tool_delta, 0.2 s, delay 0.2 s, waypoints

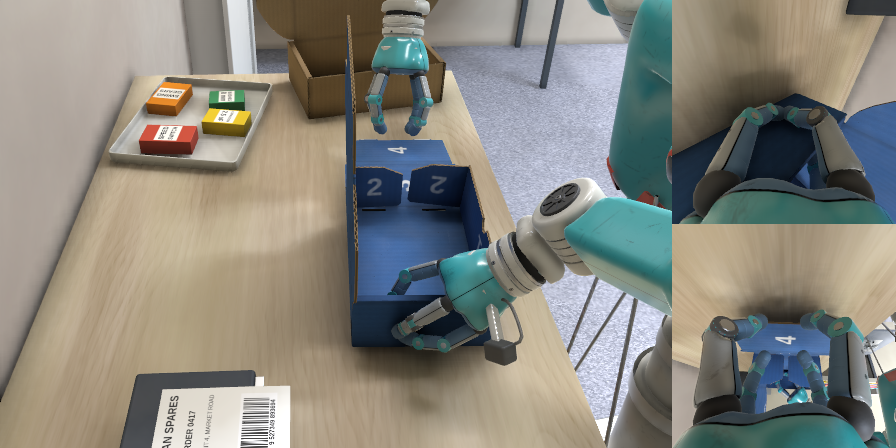R 91 513 906, -5 89 -45, 72 -28 -63, 50, tips 0 -32 124, 32 0 123, 0 31 124, -32 0 123. L 76 540 520, -71 70 7, -50 -44 -74, 13, tips 0 7 122, 6 0 122, 0 -19 120, -19 0 121. Base. Camera 573, 0 61 79, 100 0 0

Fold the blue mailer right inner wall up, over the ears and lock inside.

R508496532497501501501t500500500i499500501m500500500r500500500 L509494511498497501487t500492495i488500493m500506498r507500497 B500500500
